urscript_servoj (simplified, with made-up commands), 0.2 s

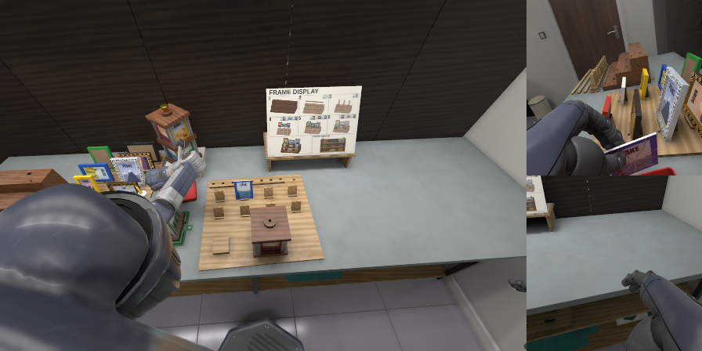R joints 69 58 -66 33 106 -71 -44, 503 -484 146, -2 58 -81, 100 3 0, 96, tips 15 -31 112, 21 124 112, 4 125 113, -13 125 109, -29 121 88. L joints 70 42 -61 56 -22 -90 131, 348 679 135, 6 51 -86, 77 -57 -28, 0, tips 15 -41 125, 24 -53 125, 7 -54 126, -10 -43 56, -22 -42 51. Torso joints 718. Base. Head 30 48. Camera 101 39 777, 57 33 -75, 50 -87 0
right: servoj([1.2049, 1.0152, -1.1575, 0.5678, 1.8417, -1.2415, -0.7719])
right: rq_move(0)
right: set_thumb([0.015, -0.031, 0.112])
right: set_index([0.021, 0.124, 0.112])
right: set_middle([0.004, 0.125, 0.113])
right: set_ring([-0.013, 0.125, 0.109])
right: set_little([-0.029, 0.121, 0.088])
left: servoj([1.2165, 0.7262, -1.0722, 0.9691, -0.3870, -1.5792, 2.2863])
left: rq_move(255)
left: set_thumb([0.015, -0.041, 0.125])
left: set_index([0.024, -0.053, 0.125])
left: set_middle([0.007, -0.054, 0.126])
left: set_ring([-0.010, -0.043, 0.056])
left: set_little([-0.022, -0.042, 0.051])
set_torso([0.718])
set_base([0.000, 0.000, 0.0000])
set_head([0.5249, 0.8451])

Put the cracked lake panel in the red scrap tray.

right: set_index([0.021, 0.125, 0.112])
right: set_ring([-0.013, 0.125, 0.110])
right: set_little([-0.029, 0.120, 0.088])
left: servoj([1.2227, 0.7082, -1.1229, 0.9444, -0.4332, -1.4998, 2.2583])
left: set_thumb([0.016, -0.056, 0.119])
left: set_index([0.022, -0.046, 0.123])
left: set_middle([0.006, -0.045, 0.122])
left: set_ring([-0.010, -0.042, 0.056])
set_base([0.000, 0.000, -0.0002])
